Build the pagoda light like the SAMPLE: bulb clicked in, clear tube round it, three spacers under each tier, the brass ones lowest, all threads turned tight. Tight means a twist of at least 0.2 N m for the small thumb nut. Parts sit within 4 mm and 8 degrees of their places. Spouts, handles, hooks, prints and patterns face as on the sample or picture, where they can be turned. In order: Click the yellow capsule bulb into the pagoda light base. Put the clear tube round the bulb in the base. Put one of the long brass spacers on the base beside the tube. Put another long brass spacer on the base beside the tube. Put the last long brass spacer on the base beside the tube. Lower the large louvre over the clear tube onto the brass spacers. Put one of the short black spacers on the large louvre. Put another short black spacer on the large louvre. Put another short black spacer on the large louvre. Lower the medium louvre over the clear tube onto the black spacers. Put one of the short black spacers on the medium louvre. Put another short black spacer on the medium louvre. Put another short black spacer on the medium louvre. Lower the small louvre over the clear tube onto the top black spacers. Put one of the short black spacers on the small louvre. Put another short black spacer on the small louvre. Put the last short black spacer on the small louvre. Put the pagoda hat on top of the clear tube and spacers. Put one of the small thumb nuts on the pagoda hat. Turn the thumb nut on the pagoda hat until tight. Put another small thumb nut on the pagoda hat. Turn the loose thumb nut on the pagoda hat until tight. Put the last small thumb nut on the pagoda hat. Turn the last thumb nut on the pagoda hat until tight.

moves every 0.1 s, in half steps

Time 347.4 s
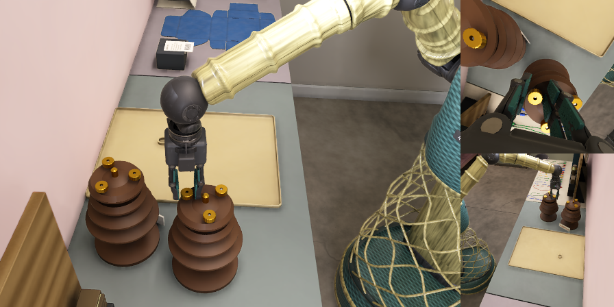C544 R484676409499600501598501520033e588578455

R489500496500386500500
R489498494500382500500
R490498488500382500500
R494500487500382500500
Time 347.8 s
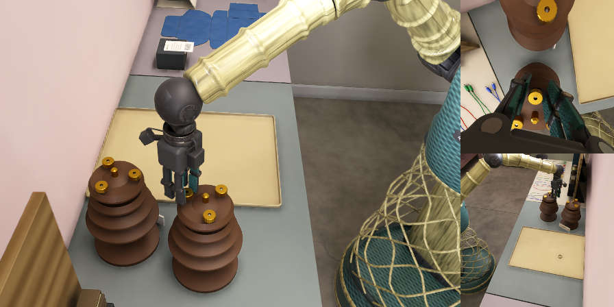C544 R481676408499600500546500589033e580578465

R496500487500382500500
R498498487500382500500
R503500486500382500500
R507500485500382500500
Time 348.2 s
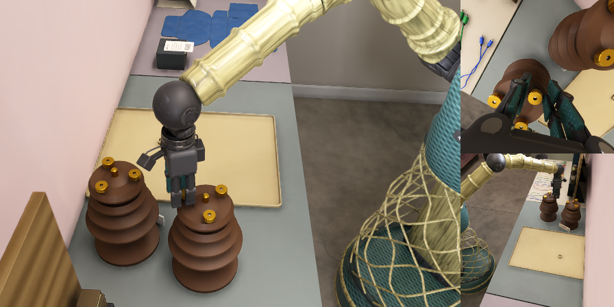C544 R481676405499600500459500591033e573580473

R508498487502382500500
R510498490502382500500
R514500492500382498500
R513502496500392498488e472512541
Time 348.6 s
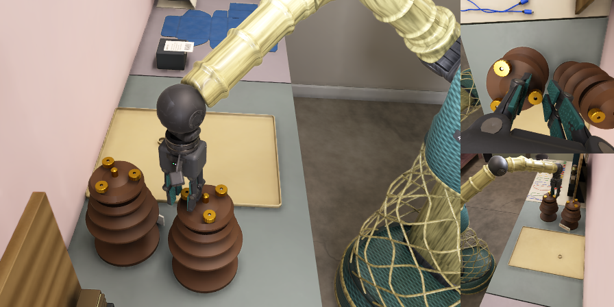C544 R483676403500600501404499527033e567582480

R507500497500440500500
R500498500498500500500
R494498501498558500500
R489498504500600500500
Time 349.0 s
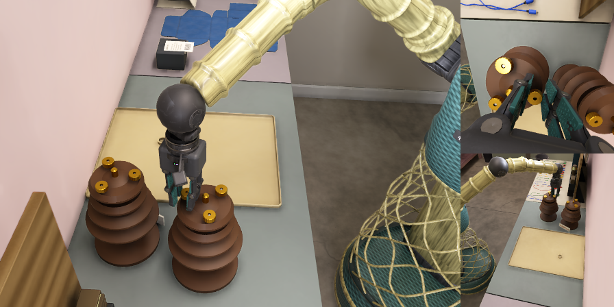C544 R483676403500600500408500539026e566583482

R489498506500616500494
R490498508500618500500
R494498511502618500500
R495498513502620500500
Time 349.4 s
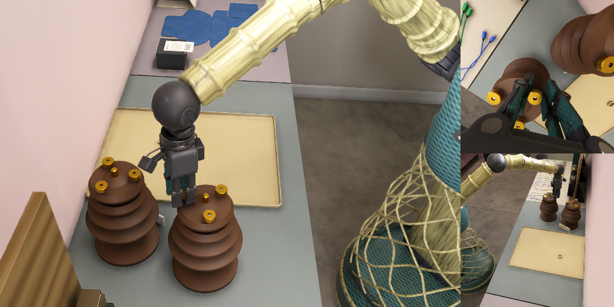C544 R481676405500600500473500596026e572581474

R499498514502618500500
R502498513502616502500
R506498513502618500500e533490464
R508500512500620500500
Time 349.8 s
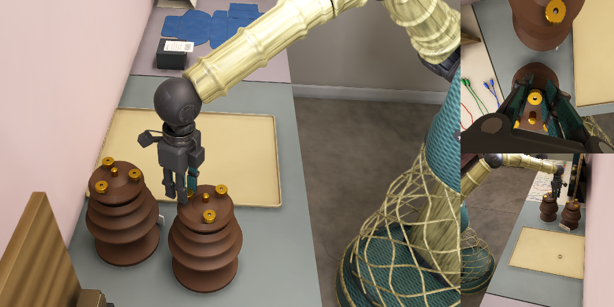C544 R481676408500600500558501582026e579578466

R510500510500618500500
R513498507502618500500
R513498505502618500500
R514498501500608500510
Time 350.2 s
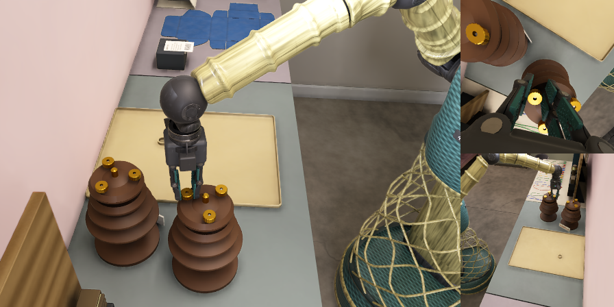C544 R484676410499600500600501507026e587578456

R508498500500560500507
R500498500502500500500
R492502500502442500500
R488502500500402498500
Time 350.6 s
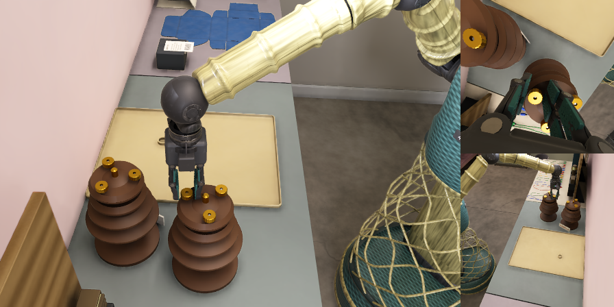C544 R484676409499600500598501520033e588578455

R487500495500384498500
R489498494500382500500
R492498488500382500500
R494498487500382500500
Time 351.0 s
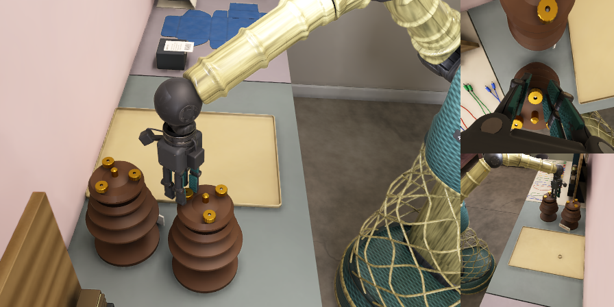C544 R481676408500600500546500589033e580578465

R496500487500382500500
R498502487500382500500
R503500486500382500500
R507498485500382500500e468512541
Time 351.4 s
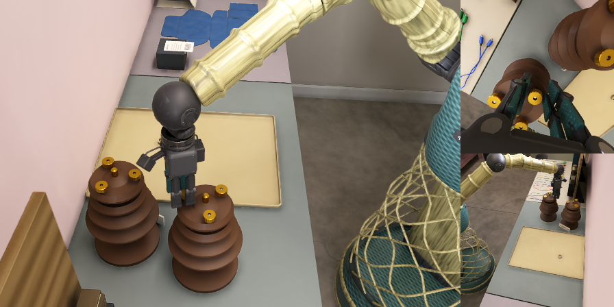C544 R481676405499600500459499591033e573580473

R508498487500382500500
R510500490500382500500
R514500492500382500500
R513500494500392500488
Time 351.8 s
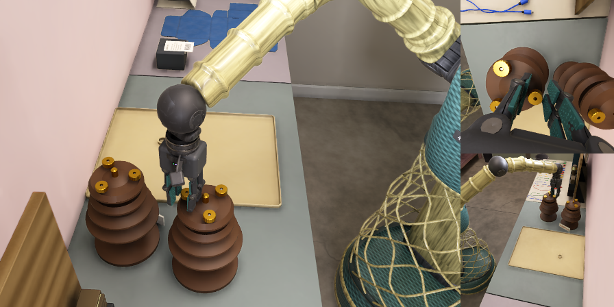C544 R483676403499600500404499526033e567582481

R508498500500440500500
R500500500500500498500
R496500501500558498500
R491500504500600500500
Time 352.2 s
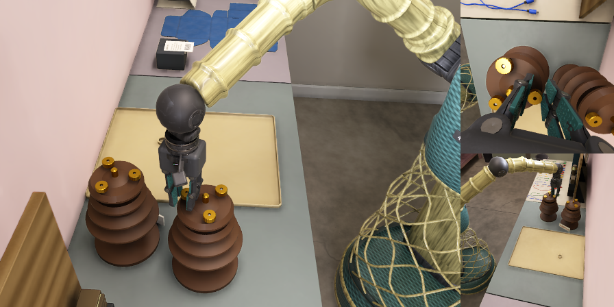C544 R483676403500600500404500529025e566583482

R491500506500616502495
R492500511500620502500e525488466
R493500513500622500500e525490466
R495500513500622500500e527490462
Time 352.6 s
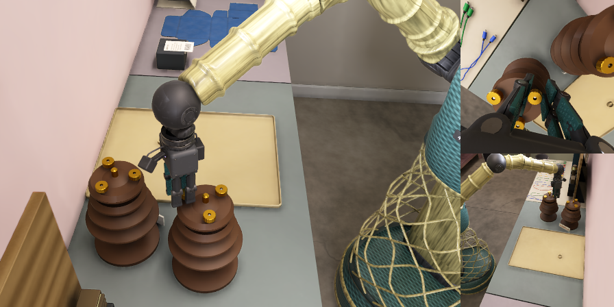C544 R481676405500600499472501596025e572581475

R499500514502620500500
R504500513502620500500
R506500513502618500500
R508500512502618500500
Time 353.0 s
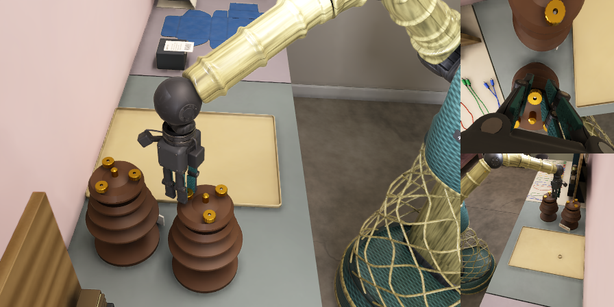C544 R481676408499600499558501582025e579578466

R511500508502618500500
R513500507500618500500
R513500505500618500500
R514500501500610500500
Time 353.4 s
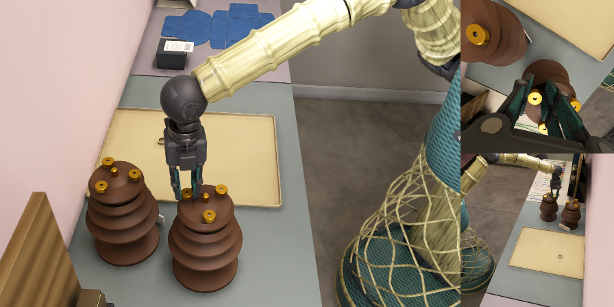C544 R484676410499600500600501507025e588578456

R509500498502568500500
R502500498502524500500
hold
hold
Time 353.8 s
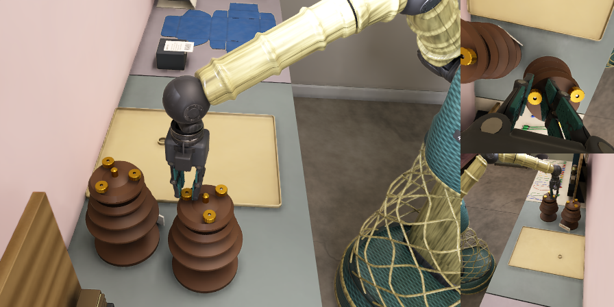C544 R485676410499600501599501486025e591579452

R498500500500490500510
R498500500500474500508
R492500499500436500500
R488498498500400500500
